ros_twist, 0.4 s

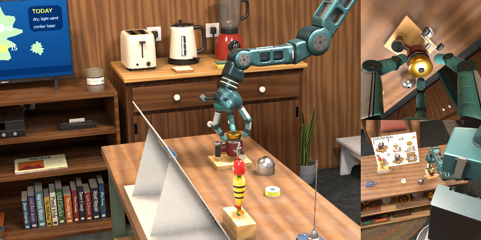R 471 274 105, -14 -14 -98, -69 -70 19, 60, tips 0 -39 152, 33 19 153, -33 19 152. Base. Camera 116 2051 697, 28 -92 -29, -96 -28 -3

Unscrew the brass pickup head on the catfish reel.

twist: {linear: {x: -0.002, y: 0.000, z: 0.000}, angular: {x: 0.00, y: 0.00, z: 0.00}}
gripper: {position: 0.047}
thumb: {thumb_x: 0.000, thumb_y: 0.020, thumb_z: 0.000}
index: {index_x: -0.018, index_y: -0.010, index_z: 0.000}
middle: {middle_x: 0.014, middle_y: -0.007, middle_z: 0.000}
cmd_vel: {linear: {x: 0.000, y: 0.000}, angular: {z: 0.000}}
